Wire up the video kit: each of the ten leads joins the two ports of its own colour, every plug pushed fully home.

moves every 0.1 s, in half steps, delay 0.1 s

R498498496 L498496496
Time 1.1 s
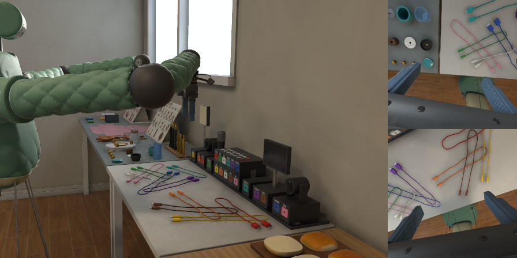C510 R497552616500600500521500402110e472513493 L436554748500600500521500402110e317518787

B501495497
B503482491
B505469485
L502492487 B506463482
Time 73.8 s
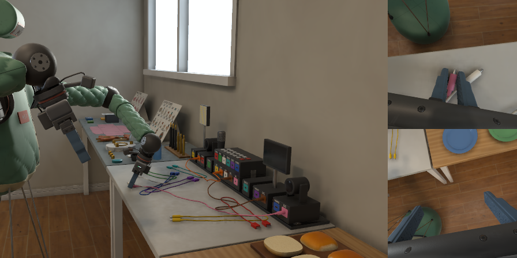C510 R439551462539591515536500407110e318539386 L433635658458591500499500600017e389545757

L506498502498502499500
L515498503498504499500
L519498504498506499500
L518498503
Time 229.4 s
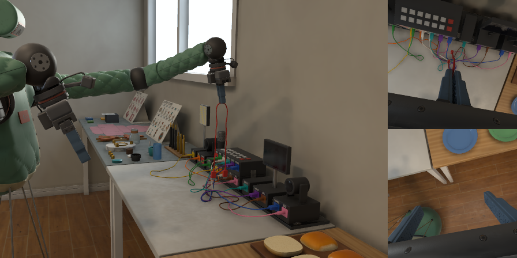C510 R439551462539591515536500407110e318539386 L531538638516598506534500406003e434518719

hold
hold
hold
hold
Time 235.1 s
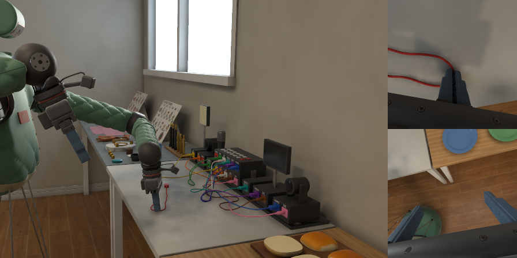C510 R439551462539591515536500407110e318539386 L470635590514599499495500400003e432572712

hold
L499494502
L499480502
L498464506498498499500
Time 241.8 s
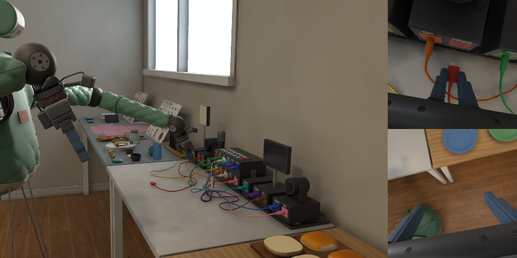C510 R439551462539591515536500407110e318539386 L503626736539591515535500406019e366545767

L501498498
hold
hold
hold
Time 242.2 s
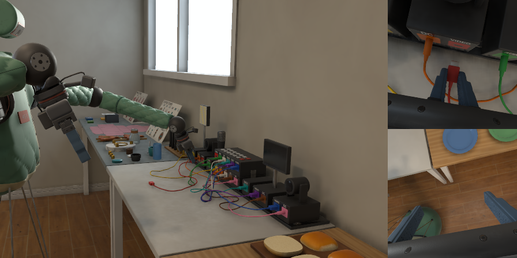C510 R439551462539591515536500407110e318539386 L504626735539591515535500406019e366545767

hold
hold
hold
hold
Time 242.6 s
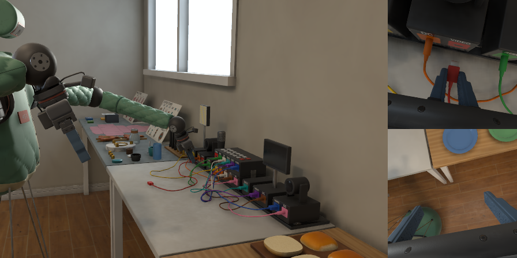C510 R439551462539591515536500407110e318539386 L503626735539591515535500406019e366545767

hold
hold
hold
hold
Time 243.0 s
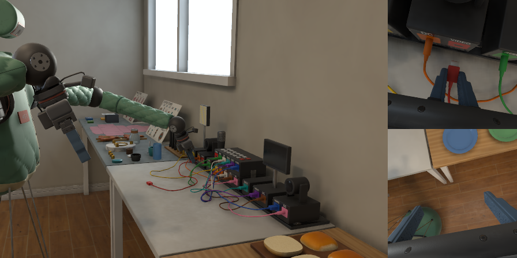C510 R439551462539591515536500407110e318539386 L503626735539591515535500406019e366545767

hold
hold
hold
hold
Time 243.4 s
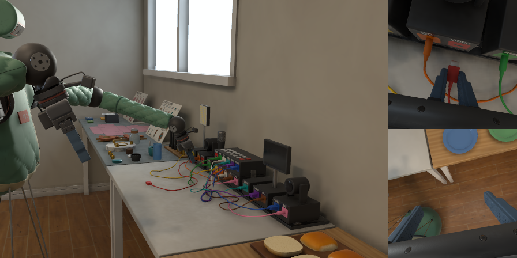C510 R439551462539591515536500407110e318539386 L503626735539591515535500406019e366545767

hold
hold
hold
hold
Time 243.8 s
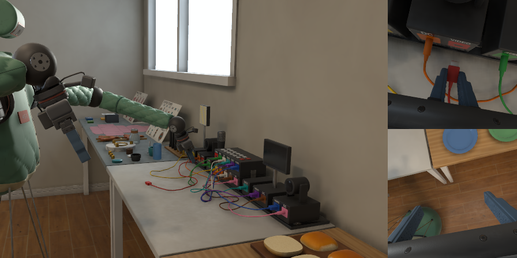C510 R439551462539591515536500407110e318539386 L503626735539591515535500406019e366545767

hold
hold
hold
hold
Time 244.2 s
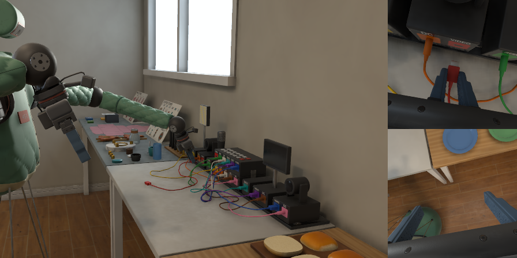C510 R439551462539591515536500407110e318539386 L503626735539591515535500406019e366545767

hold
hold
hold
L511494505
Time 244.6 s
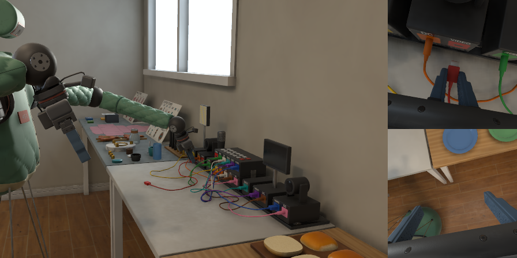C510 R439551462539591515536500407110e318539386 L503626735539591515535500406019e366545767

L525492510
L531494512
L528496513500500500500
L521494508
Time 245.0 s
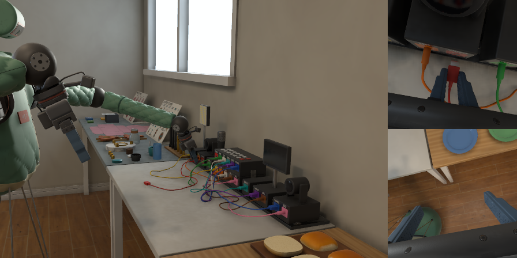C510 R439551462539591515536500407110e318539386 L507625737539591514535500406019e369545766

L517494507
L517496507e523498492
L519496508
hold
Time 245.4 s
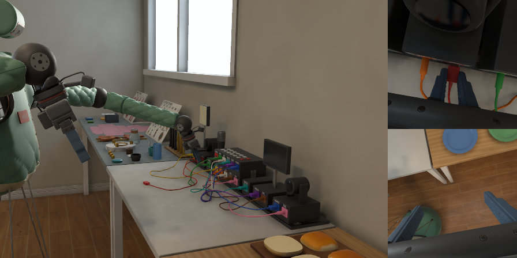C510 R439551462540591515536500407110e318539386 L511625738537592514535500406019e372545764

hold
hold
hold
hold
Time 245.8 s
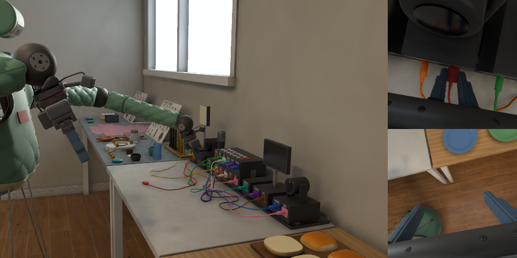C510 R439551462539591515536500407110e318539386 L512625739537592514535500406019e374545764

hold
L513496507
L515496506
hold
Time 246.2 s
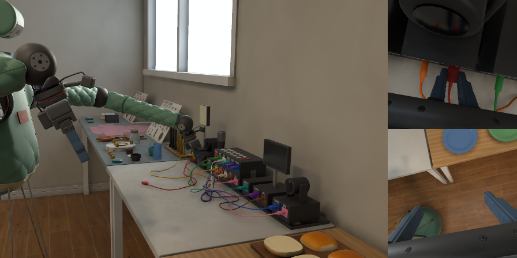C510 R439551462539591515536500407110e318539386 L512625739536592514535500406019e374545764

hold
L508496503
L502496501
L499496502
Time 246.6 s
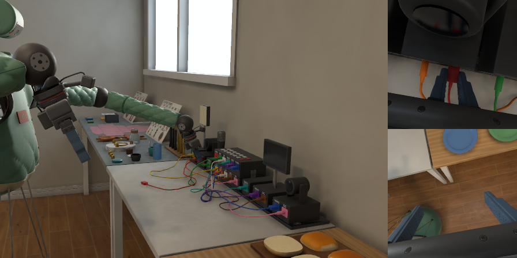C510 R439551462539591515536500407110e319539386 L512625739536592514535500406019e374545764

L497496500
L498496499
hold
L498496499
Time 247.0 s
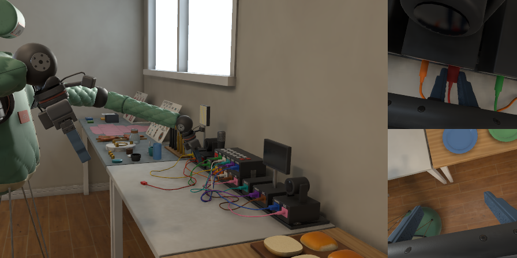C510 R439551462539591515535500407110e318539386 L512625739538591514535500406019e373545764

hold
hold
hold
hold
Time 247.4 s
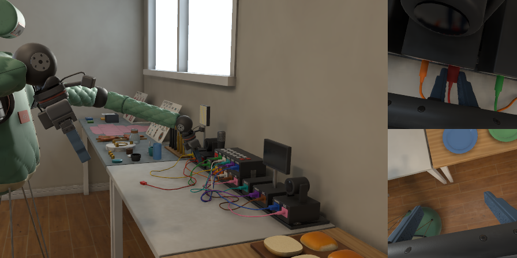C510 R439551462539591515536500407110e318539386 L512625739538591515535500406019e373545764

hold
hold
hold
hold
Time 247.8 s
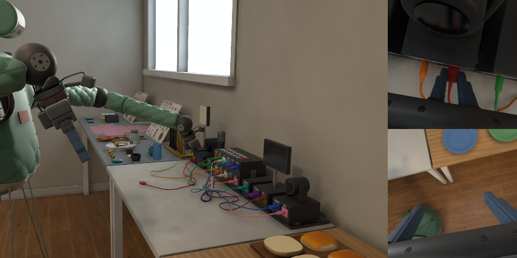C510 R439551462539591515536500407110e318539386 L512625739538591515535500406019e373545764

hold
hold
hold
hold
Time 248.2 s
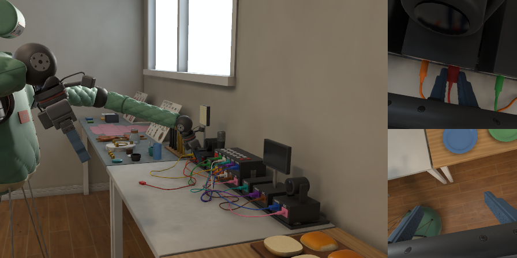C510 R439551462539591515536500407110e318539386 L512625739538591515535500406019e373545764

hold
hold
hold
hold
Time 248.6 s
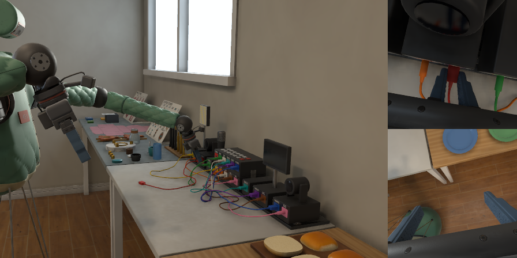C510 R439551462539591515536500407110e318539386 L512625739538591515535500406019e372545764

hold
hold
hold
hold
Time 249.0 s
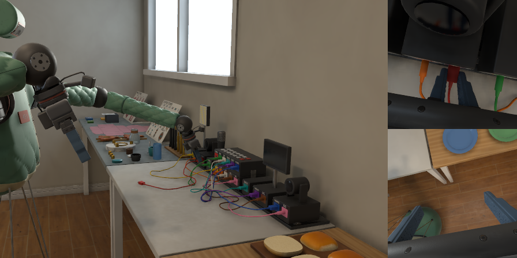C510 R439551462539591515536500407110e318539386 L512625739538591514535500406019e372545764

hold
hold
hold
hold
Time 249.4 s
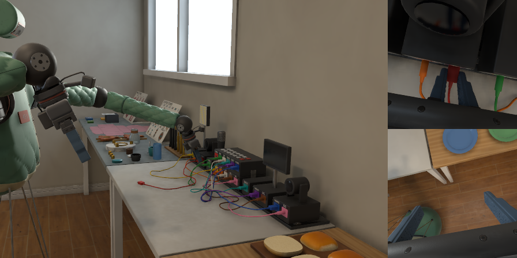C510 R439551462539591515536500407110e318539386 L512625739538591514535500406019e372545764

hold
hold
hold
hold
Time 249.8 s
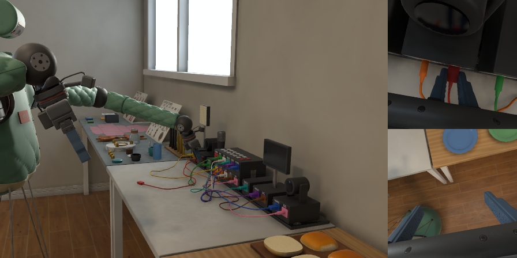C510 R439551462539591515536500407110e318539386 L512625739538591514535500406019e372545764

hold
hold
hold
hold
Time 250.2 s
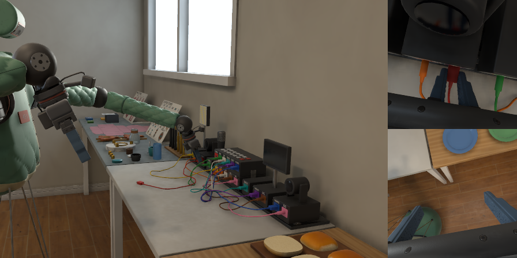C510 R439551462539591515536500407110e318539386 L512625739538591514535500406019e372545764

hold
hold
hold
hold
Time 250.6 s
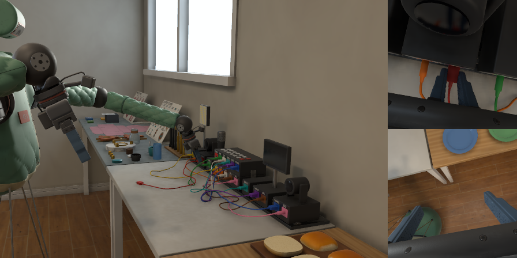C510 R439551462539591515536500407110e318539386 L512625739539591514535500406019e372545764

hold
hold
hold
L496496499500500500511
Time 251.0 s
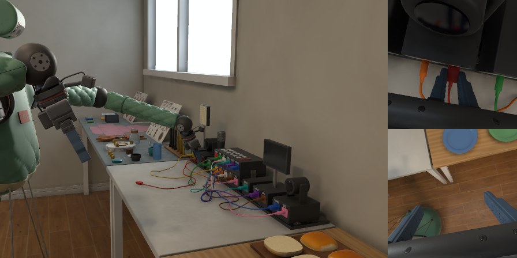C510 R439551462539591515536500407110e318539386 L512625739539591514535500406019e372545764

hold
hold
hold
hold
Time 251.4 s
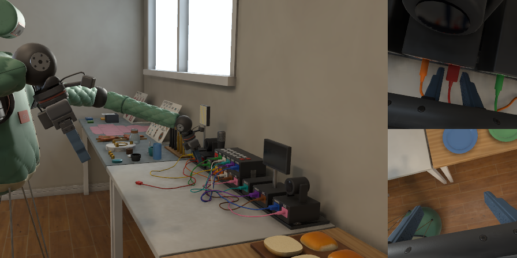C510 R439551462539591515536500407110e318539386 L512625739538591515535500406030e372545765

L497488498
L491472496
L482448494
L473426490500502500500
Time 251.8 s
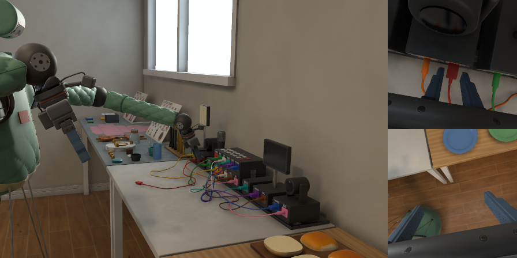C510 R439551462539591515536500407110e318539386 L510621738538591515535500406030e371544765

L465422480500520500500
L455434467500546500500e454474516
L452460458500568500500e452480515
L454478454500578500500e460490511
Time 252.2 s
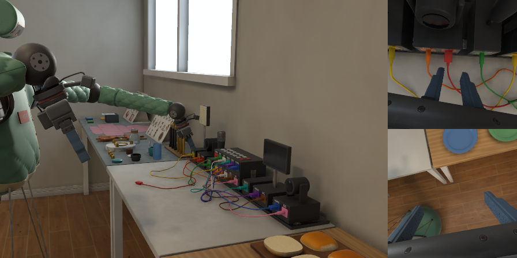C510 R439551462539591515536500407110e318539386 L504608734540591509520500402030e363539768

L457490454499584502500e467498508
L458492452497584500500e476500505
L455492453498582499500e489502502
L454492452498584499500e494502501
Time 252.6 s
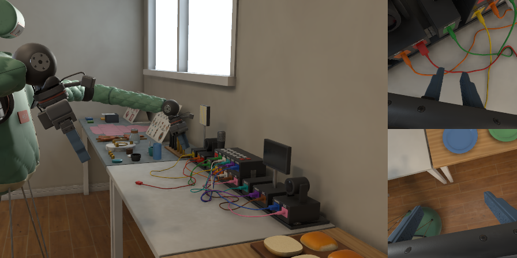C510 R439551462539591515536500407110e318539386 L494605723537591482455500410030e354538770

L454492454500584500500e503504500
L457492454500584500500e518506496
L455494453500584500500e524504495
L454496454500584500500
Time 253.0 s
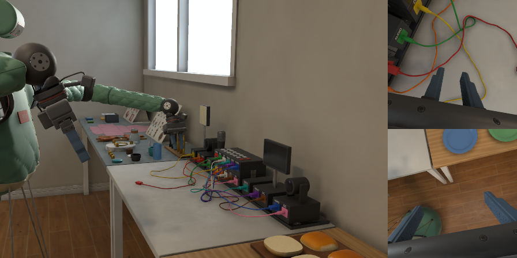C510 R439551462539591515536500407110e318539386 L484604713520591464412500453030e353538770

L454498454500584500500
L455500453497584500500
L454502454499584502500
L453504456500584500500e547508487
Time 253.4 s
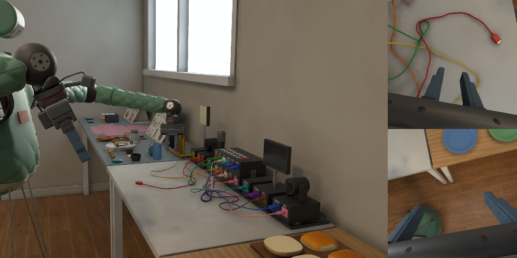C510 R439551462539591515536500407110e318539386 L475604704495591458401500511030e358540769

L456504456500582500500e547504487
L456506456500584500500e551504485
L456510456500584500500e552508483
L454512457500584500500e550510482
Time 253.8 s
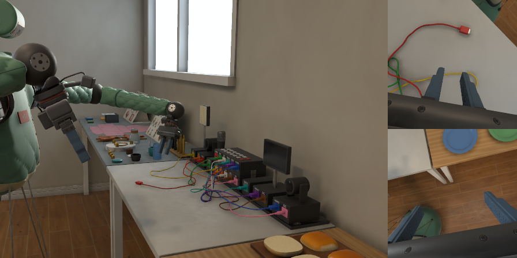C510 R439551462539591515536500407110e318539386 L466606694473591469425500566030e367541767

L454512457500584500500e547510482
L454512457500582500500e548508481
L454514457500580500500e546508481
L454514457499582502500e547508480
